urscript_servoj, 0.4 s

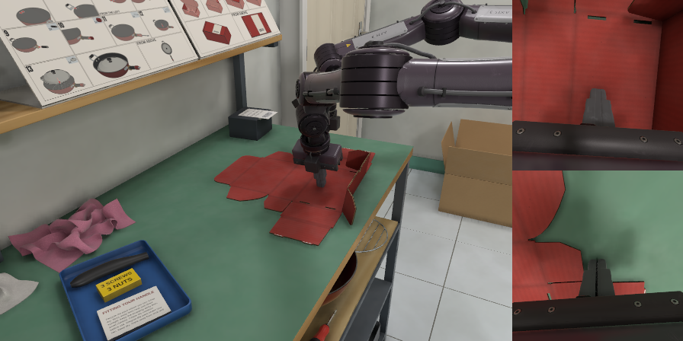R joints 94 12 -125 46 -67 27 125, 637 -182 12, 0 1 -100, 7 -100 -1, 1. L joints 90 19 -107 73 -56 15 62, 562 6 17, 2 -35 -94, -100 -5 0, 0. Torso joints 719. Base. Camera 207 863 512, 49 -75 -44, -85 -52 -5
servoj([1.6448, 0.2019, -2.1800, 0.7998, -1.1611, 0.4661, 2.1770]) # right
rq_move(254) # right
servoj([1.5735, 0.3261, -1.8735, 1.2796, -0.9691, 0.2652, 1.0759]) # left
rq_move(255) # left
set_torso([0.719])
set_base([0.000, 0.000, 0.0000])

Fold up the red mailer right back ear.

servoj([1.6264, 0.1623, -2.1778, 0.7633, -1.1595, 0.4746, 2.1840]) # right
rq_move(243) # right
servoj([1.5586, 0.3137, -1.8831, 1.2584, -0.9618, 0.2675, 1.0683]) # left
set_torso([0.718])
set_base([0.000, 0.000, -0.0003])
